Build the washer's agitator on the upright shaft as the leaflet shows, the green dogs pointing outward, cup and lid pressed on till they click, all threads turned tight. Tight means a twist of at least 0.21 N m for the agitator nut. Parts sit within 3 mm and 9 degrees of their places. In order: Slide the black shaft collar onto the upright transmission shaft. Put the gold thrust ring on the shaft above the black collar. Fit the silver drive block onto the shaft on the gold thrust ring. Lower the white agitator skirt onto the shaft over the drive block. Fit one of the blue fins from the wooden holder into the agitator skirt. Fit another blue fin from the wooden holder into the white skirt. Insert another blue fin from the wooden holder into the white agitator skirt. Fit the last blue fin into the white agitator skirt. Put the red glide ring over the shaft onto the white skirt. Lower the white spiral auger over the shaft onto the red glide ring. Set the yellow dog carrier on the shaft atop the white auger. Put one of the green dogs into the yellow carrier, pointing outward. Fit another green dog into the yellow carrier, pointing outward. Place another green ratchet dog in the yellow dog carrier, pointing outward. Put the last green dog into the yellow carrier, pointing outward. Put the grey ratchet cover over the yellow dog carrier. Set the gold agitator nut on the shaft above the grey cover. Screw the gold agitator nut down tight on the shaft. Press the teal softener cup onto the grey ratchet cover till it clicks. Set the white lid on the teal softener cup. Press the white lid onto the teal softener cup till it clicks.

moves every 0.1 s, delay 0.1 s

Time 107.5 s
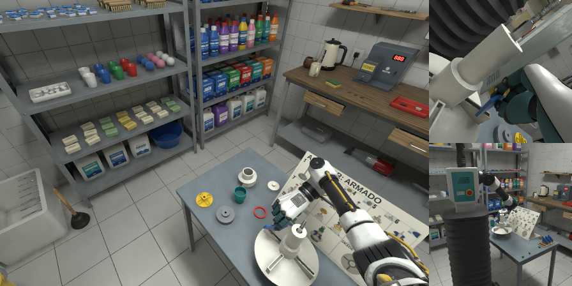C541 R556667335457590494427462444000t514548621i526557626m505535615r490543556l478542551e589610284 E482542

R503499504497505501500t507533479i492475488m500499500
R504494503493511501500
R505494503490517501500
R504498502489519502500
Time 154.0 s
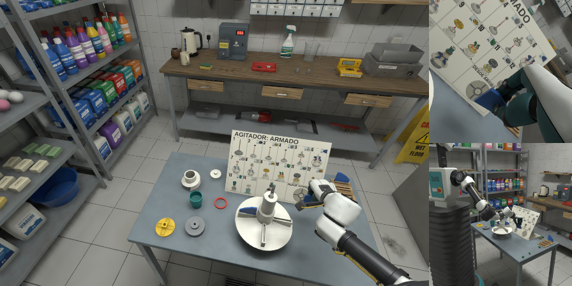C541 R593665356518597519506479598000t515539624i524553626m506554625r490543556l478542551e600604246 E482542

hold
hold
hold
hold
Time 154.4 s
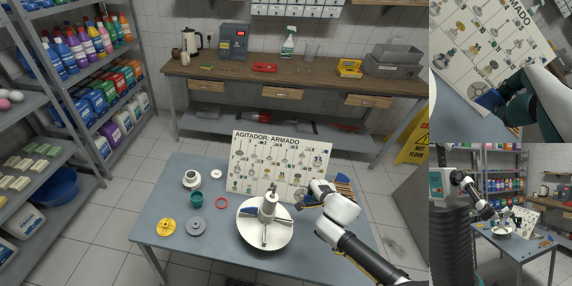C541 R593665356518596519506479598000t515539624i524553626m506554625r490543556l478542551e601605246 E482542

hold
R480495490503503499500
R462492479506506498500
R447489470508508497500
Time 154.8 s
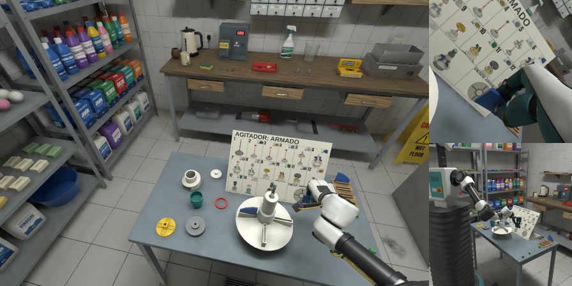C541 R589664353519596521508477597000t515539624i524553626m506554625r490543556l478542551e600606245 E482542

R446489468509508497500
R447493469510509497500
R453500471509508497500
R467510481506506497500
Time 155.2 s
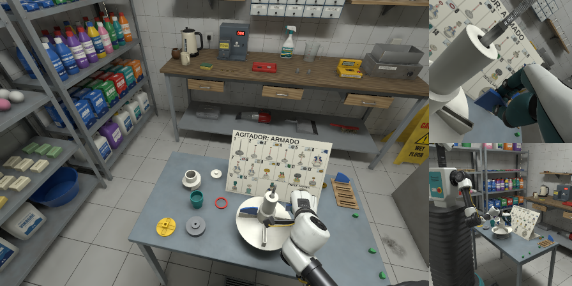C541 R570661343526592530518465592000t513539624i524553626m506554625r490543556l478542551e581620231 E482542

R483518491503503497500
R494516499
hold
hold
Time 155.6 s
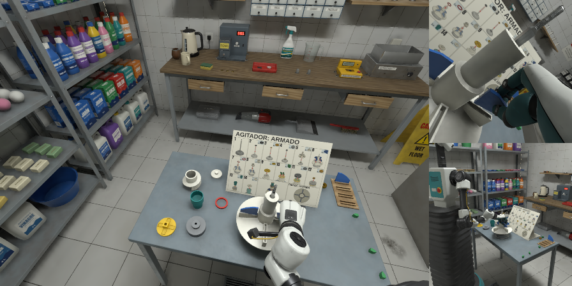C541 R564666339530590533520460590000t513539624i524553626m506554625r490543556l478542551e565626224 E482542

R499499500
hold
R499500500501500501500
R500502500502501503500
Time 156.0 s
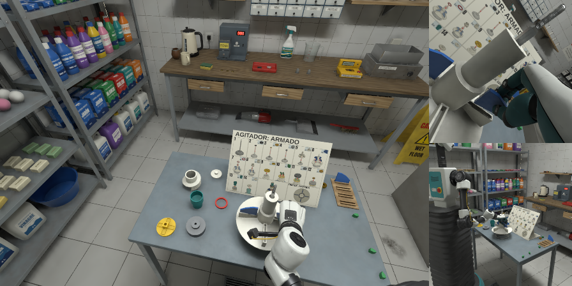C541 R564666339530590533520461590000t513539624i524553626m506554625r490543556l478542551e565626224 E482542

R501504500504501504500
R501505501505501504500
R500504500504500503500
R499502499502500502500
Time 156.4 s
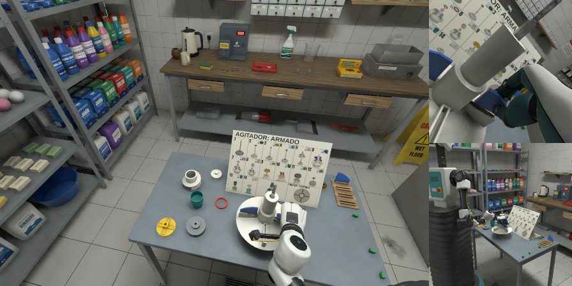C541 R564668339526589537523457587000t513539624i524553626m506554625r490543556l478542551e567625224 E482542

R498500498t508539477i494477488
R498500497
R499500500496501501500
R501499505487501503500
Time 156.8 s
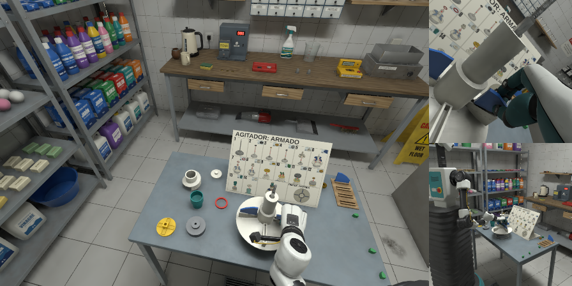C541 R564669338525589538524456587000t514539624i524553626m506554625r490543556l478542551e567624223 E482542

R501498510479500505500
R500499513475499506500
R499500511478499505500
hold
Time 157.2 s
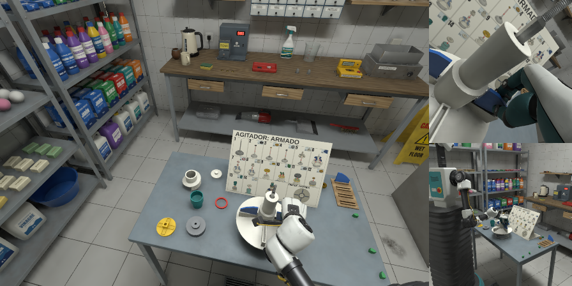C541 R565670341518597514526482595000t514539624i524553626m506554625r490543556l478542551e568626231 E482542

R499499502495500501500
R499499499
hold
hold
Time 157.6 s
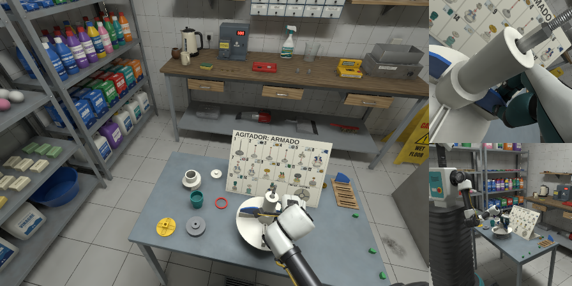C541 R565670341517598506526490596000t514539624i524553626m506554625r490543556l478542551e568627236 E482542

R499500500501501503500
R498501499501501506500
R498501500502499507500
R499500501502496506500
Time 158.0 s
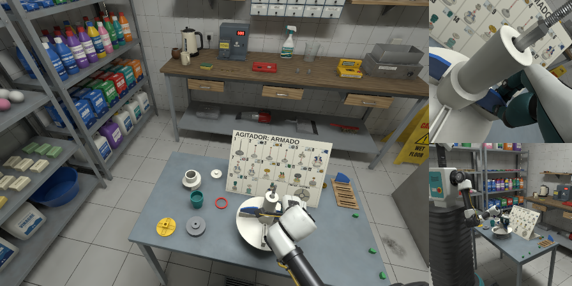C541 R564670341512599507527490596000t514539624i524553626m506554625r490543556l478542551e570626236 E482542

R499500501502498506500
R500500500501501506500
R500502499501501505500
R501503501501498505500t509539477i493476487
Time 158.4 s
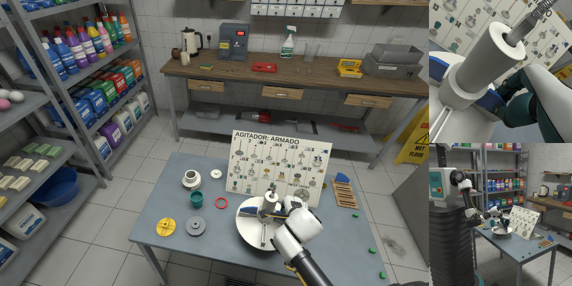C541 R564671341504599509527490596000t514539624i524553626m506554625r490543556l478542551e575624235 E482542

R501504501
R500504501
hold
hold
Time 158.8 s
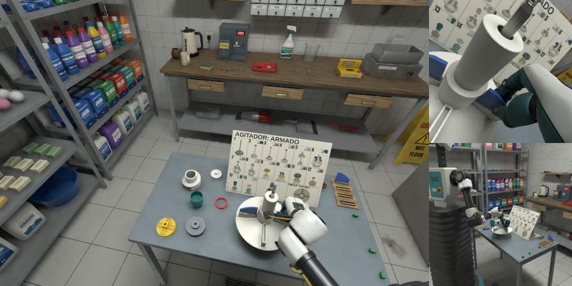C541 R565673341500599510525490596000t514539624i525553626m506554625r490543556l478542551e578622235 E482542

hold
Rt505524490i496487494m499489494
R499500500t500502500i500499500m500499500
Rt500498500i500502500m500502500
Rt500497500i500504500m500504500
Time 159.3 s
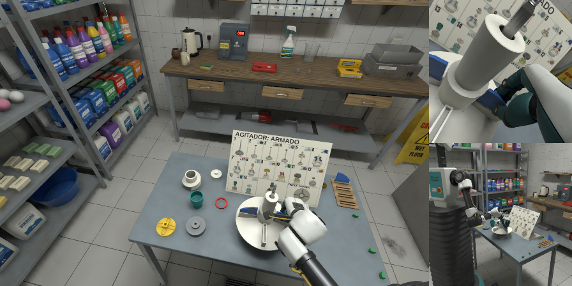C541 R565673342500599510525490596001t514538624i525553626m506554625r490543556l478542551e578622235 E482542

Rt501493499i501509499m500507499r500499502l500499501
Rt501493500i499510500m500507500r500499504l500498504
Rt501497500i499505499m500504500l500499503
Ri498501500r500499506l501499505
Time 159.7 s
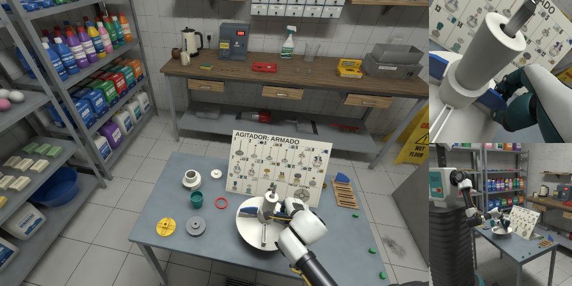C541 R565673341500599510525490596015t515532624i525562626m506561625r490542558l478541552e578622235 E482542

Ri499498500
Rr500499505l500500503
Rr500500502l500500502
Rr500500502l500500502
